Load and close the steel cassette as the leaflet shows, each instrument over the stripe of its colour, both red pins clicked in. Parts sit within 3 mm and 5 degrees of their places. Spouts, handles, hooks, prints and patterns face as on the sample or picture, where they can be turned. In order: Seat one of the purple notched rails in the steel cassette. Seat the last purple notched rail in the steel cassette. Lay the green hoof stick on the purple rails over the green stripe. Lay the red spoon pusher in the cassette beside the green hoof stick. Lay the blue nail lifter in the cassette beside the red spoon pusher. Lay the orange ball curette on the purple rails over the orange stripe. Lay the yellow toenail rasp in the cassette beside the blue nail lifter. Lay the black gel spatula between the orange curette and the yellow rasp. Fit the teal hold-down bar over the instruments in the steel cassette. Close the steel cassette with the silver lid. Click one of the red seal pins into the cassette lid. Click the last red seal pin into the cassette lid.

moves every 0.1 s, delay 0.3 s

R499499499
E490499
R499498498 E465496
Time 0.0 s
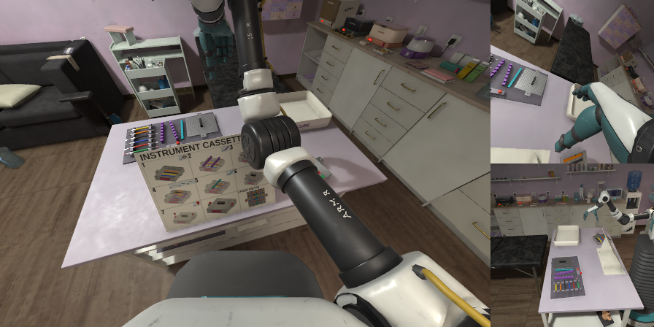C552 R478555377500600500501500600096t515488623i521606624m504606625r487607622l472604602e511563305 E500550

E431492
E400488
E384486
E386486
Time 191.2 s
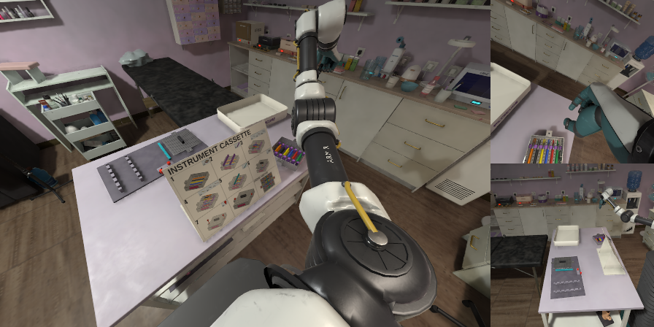C547 R575564429487597519580499560009t515530624i515564626m506543574r490540565l479539560e543560338 E460545

hold
hold
hold
hold
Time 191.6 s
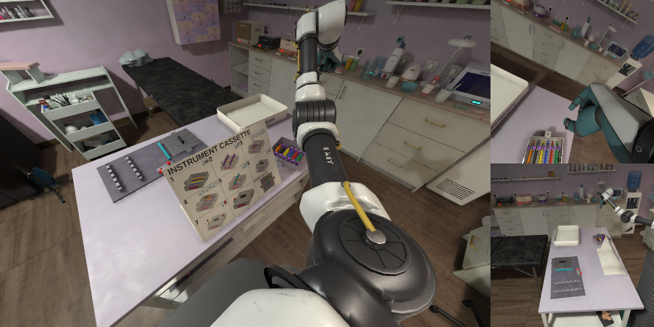C547 R576564428487597520581499559009t515530624i515564626m506543574r490540565l479539560e543561338 E460545

R500499497
hold
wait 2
R500498498 B501502504
B503509517
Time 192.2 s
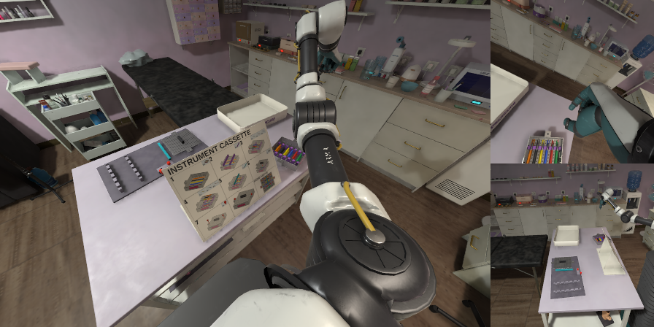C547 R576565428487597520581499559009t515530624i515564626m506543574r490540565l479539560e544561338 E460545

B505518534
B507527549
B508533560
B509535565
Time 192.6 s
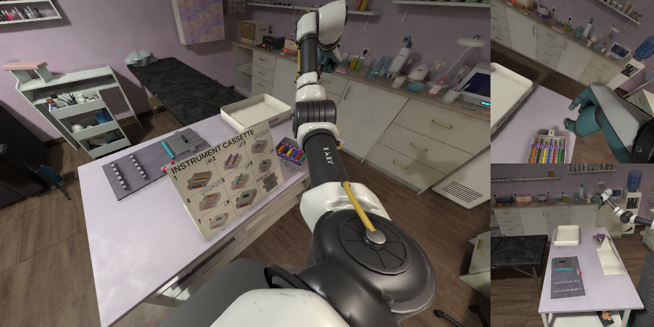C547 R575565428487597520581499559009t515530624i515564626m506543574r490540565l479539560e544561337 E460545

B509535564
B508531557
B506524545
B504516531
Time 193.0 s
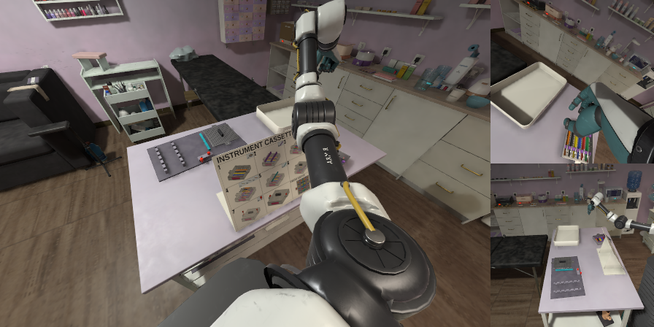C547 R575564428488597520581498559009t515530624i515564626m506543574r490540565l479539560e549562337 E460545

B502507514
B503505512
B508511524
B514520542
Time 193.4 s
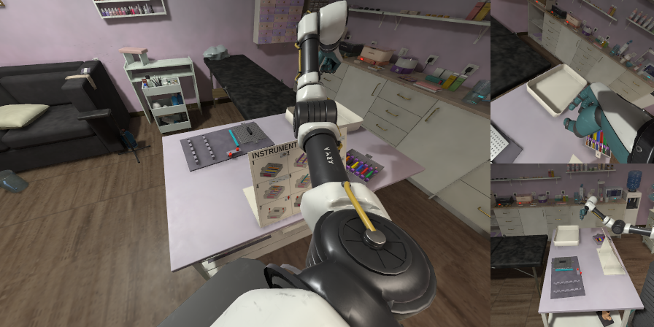C547 R577564428488597520581498559009t515530624i515564626m506543574r490540565l479539560e547561338 E460545

B519527555
B521531562
B521531563
B520529559
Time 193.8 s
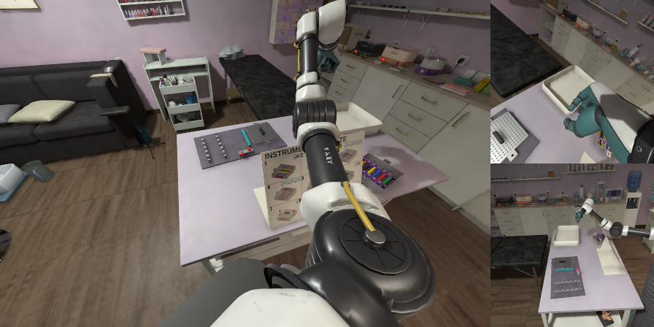C547 R575565428486597520581499559009t515530624i515564626m506543574r490540565l479539560e545561337 E460545

B516523548
B510515533
B504507515
hold
